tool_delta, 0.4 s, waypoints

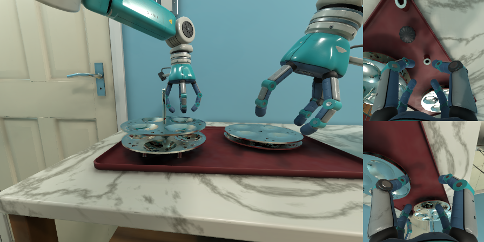R 177 45 275, -30 94 16, -92 -24 -30, 79, tips 0 -46 123, 47 0 123, 0 47 123, -46 0 123. L 5 57 483, 5 100 -5, -5 5 100, 49, tips 0 31 123, 31 0 123, 0 -31 123, -31 0 123. Base. Head 22 11. Camera 141, 0 20 98, 100 0 0

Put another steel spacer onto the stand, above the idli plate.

R519438482495505479500t500500500i500500500m500500500r500500500 L494507522494506494501t500500500i500500500m500499501r499500501 B500500500
